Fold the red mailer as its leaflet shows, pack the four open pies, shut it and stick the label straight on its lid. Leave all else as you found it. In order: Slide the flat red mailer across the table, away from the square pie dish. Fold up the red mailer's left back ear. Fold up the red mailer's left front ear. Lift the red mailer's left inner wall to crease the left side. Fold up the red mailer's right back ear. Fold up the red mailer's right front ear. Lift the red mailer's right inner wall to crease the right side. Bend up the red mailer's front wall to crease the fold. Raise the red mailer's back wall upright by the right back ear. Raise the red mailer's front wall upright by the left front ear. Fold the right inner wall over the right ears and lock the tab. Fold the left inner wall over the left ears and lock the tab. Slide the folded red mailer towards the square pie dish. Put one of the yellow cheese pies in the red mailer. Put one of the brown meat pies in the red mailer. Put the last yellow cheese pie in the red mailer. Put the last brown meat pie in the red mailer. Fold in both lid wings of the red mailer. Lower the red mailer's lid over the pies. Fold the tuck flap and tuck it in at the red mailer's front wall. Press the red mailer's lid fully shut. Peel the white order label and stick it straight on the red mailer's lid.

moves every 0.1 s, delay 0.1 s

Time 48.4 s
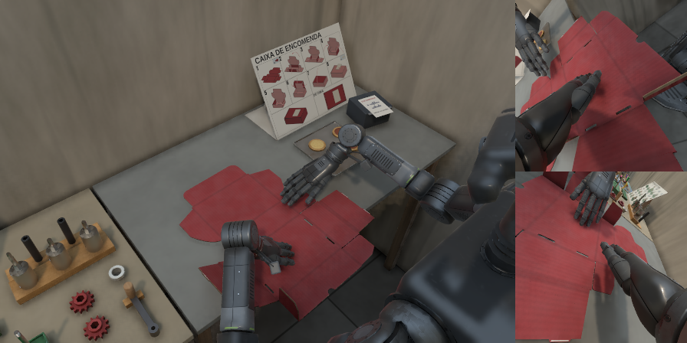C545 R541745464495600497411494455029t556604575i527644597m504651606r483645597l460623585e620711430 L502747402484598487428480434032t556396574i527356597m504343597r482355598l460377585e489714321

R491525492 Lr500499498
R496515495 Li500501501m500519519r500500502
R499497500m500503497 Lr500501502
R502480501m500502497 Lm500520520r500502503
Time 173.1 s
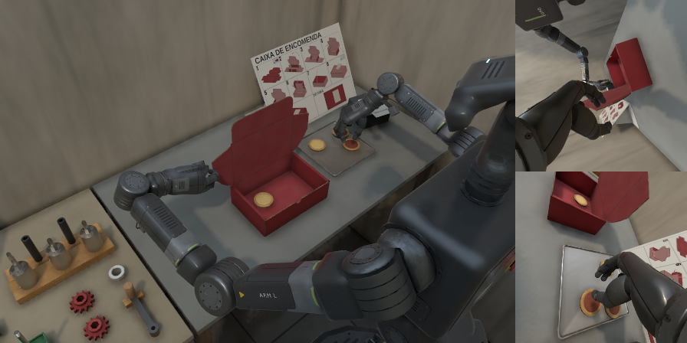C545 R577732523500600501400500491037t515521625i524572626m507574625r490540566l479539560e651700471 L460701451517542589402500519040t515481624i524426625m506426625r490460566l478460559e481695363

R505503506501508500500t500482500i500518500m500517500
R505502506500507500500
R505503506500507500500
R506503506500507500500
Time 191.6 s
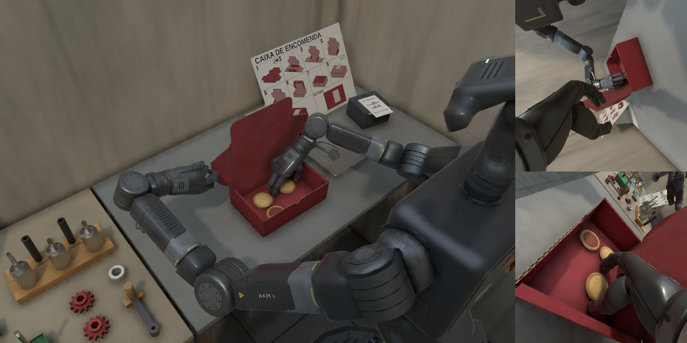C545 R521745480494599509420501440074t515503624i523594624m506590625r490541565l478541558e612707464 L460701451517542589402500519040t515481624i524426625m506426625r490460566l478460559e481695363

hold
Ri500498501l501498502
hold
R502499500l501499501
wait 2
R502499500i501498500
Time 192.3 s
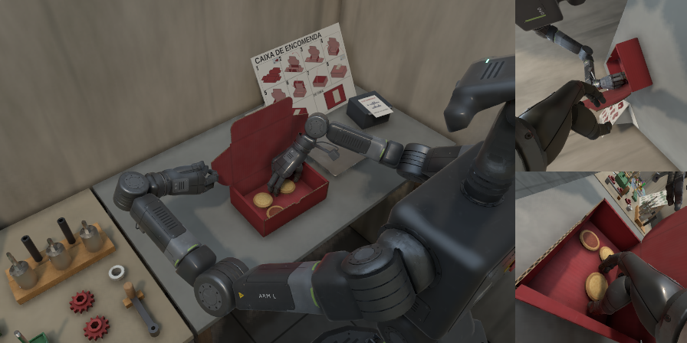C545 R521745480494599509420500440072t515503624i524590626m506590625r490541566l479539559e612707464 L460701451517542589402500519040t515481624i524426625m506426625r490460566l478460559e481695363

hold
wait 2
R501484500i500500499
R502468500
R502453498i499501500
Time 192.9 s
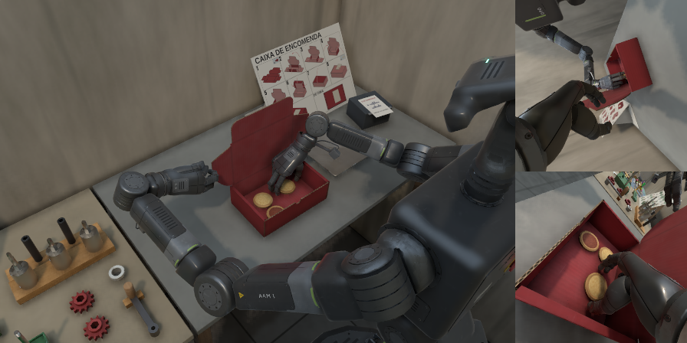C545 R522739480494599509420501441072t515503624i524589625m506590625r490541566l479539559e612705465 L460701451517542589402500519040t515481624i524426625m506426625r490460566l478460559e481695363

R507450496t500499500i499502500m500501500
R519453499
R533462505499501500500i500501500
R541479513498508500500
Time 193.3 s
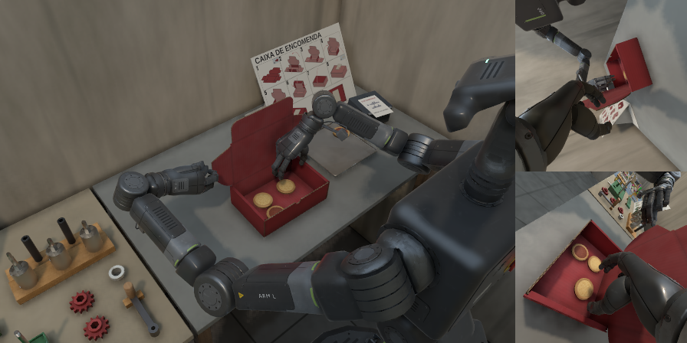C545 R528722480494599509419500441074t515502624i523591625m506591625r490541566l479539559e616701470 L460701451517542589402500519040t515481624i524426625m506426625r490460566l478460559e481695363

R542492519497515499500
R541500522496519498500
R540500523496519498500
R540500523496519498500
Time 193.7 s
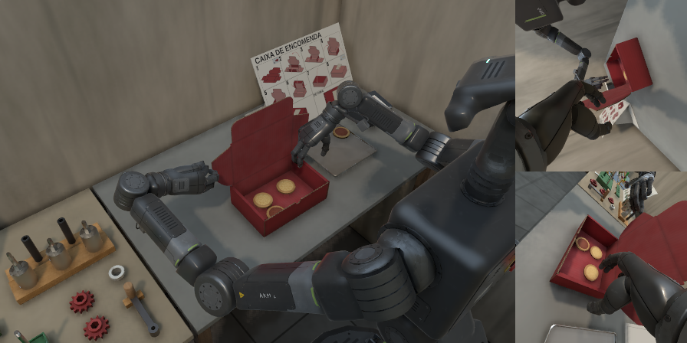C545 R544720488497600505408499460074t515502624i524591625m506591625r490541566l479539559e631703471 L460701451517542589402500519040t515481624i524426625m506426625r490460566l478460559e481695363

R539501524497520498500
R533504529498520499500
R526508535499519500500
R521511542499520500500
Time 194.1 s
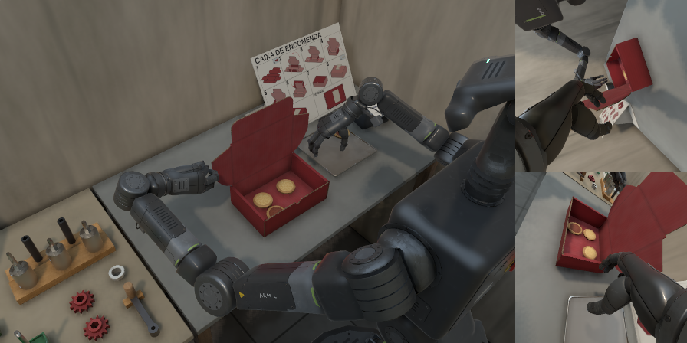C545 R557722499499600502401500486074t515502624i524591625m506591625r490541566l479539559e643703470 L460701451517542589402500519040t515481624i524426625m506426625r490460566l478460559e481695363

R517512544500520500500
R516513544500520500500
R516512544501519500500
R517512545501520499500
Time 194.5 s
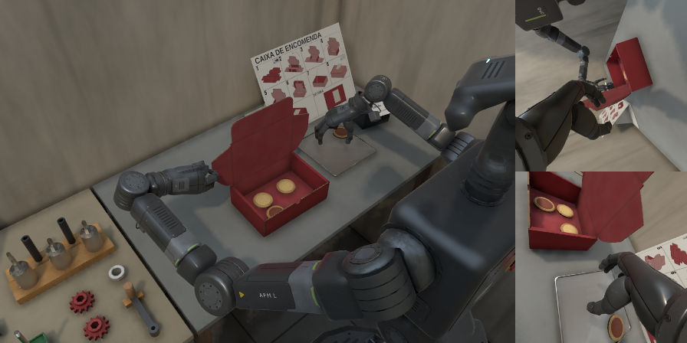C545 R564727516500600501401500513074t515502624i524591625m506591625r490541566l479539559e646703470 L460701451517542589402500519040t515481624i524426625m506426625r490460566l478460559e481695363

R517511545501520500500
R517512545500520500500
R516512544500520500500
R515512544501520500500
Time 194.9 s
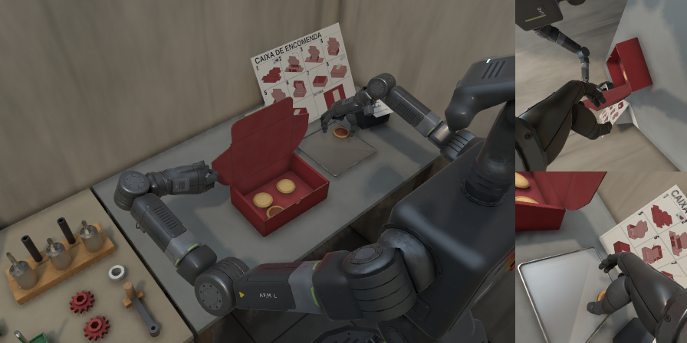C545 R570732535501600501408500540074t515502624i524591625m506591625r490541566l479539559e644701472 L460701451517542589402500519040t515481624i524426625m506426625r490460566l478460559e481695363

R515511541501518500500
R510507527501512500500
hold
hold
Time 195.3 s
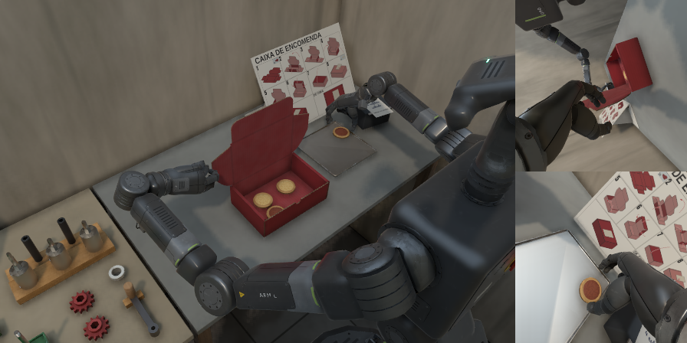C545 R574736546501600501416500555074t515502624i524591625m506591625r490541566l479539559e641699473 L460701451517542589402500519040t515481624i524426625m506426625r490460566l478460559e481695363

R500498498
hold
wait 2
R499499499
R499498498
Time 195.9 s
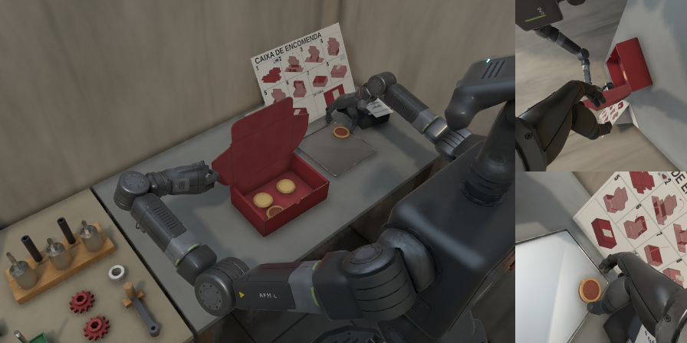C545 R574736546501600502416500555074t515502624i524591625m506591625r490541566l479539559e642700473 L460701451517542589402500519040t515481624i524426625m506426625r490460566l478460559e481695363

hold
hold
hold
R503509500
R505519500
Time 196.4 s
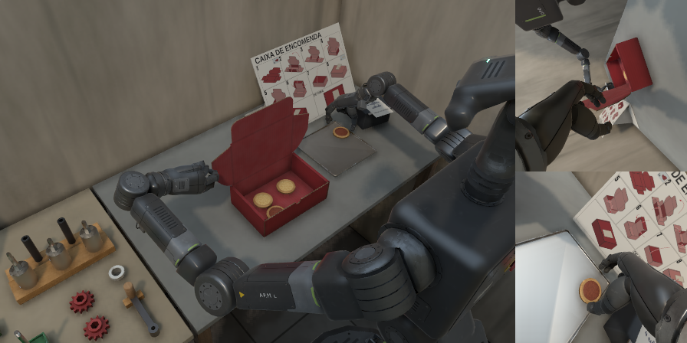C545 R574736546501600502416500555074t515502624i524591625m506591625r490541566l479539559e642700473 L460701451517542589402500519040t515481624i524426625m506426625r490460566l478460559e481695363

R504524500
R502519499
R501510499
hold
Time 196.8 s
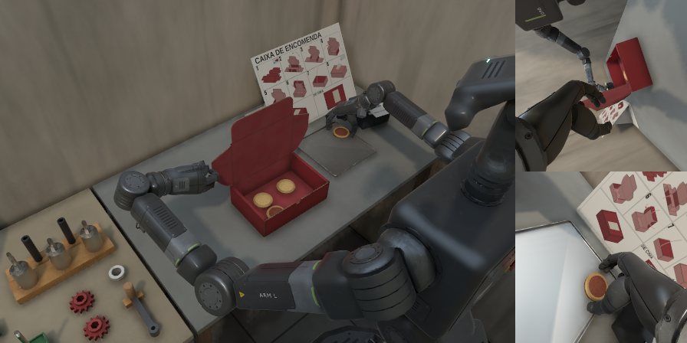C545 R575745546501600501416500555074t515502624i524591625m507591625r490541566l479539559e641702471 L460701451517542589402500519040t515481624i524426625m506426625r490460566l478460559e481695363

hold
Rt500503500i500496500m500497500
Rt500505500i500494500m500495500
Rm500495500
Rt500505500i500494500m500495500
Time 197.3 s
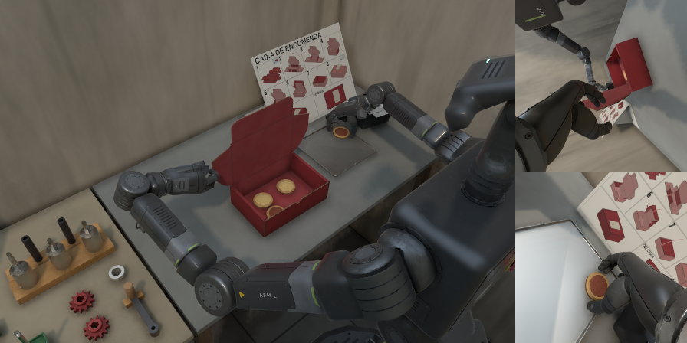C545 R575745546501600502416500555066t515506624i524586625m506587625r490541566l479539559e641702471 L460701451517542589402500519040t515481624i524426625m506426625r490460566l478460559e481695363

Rt500505500i500494500m500495500
Rm500495500
Rt500504500i500495500m500495500
Rt500499500i500500501m500495500
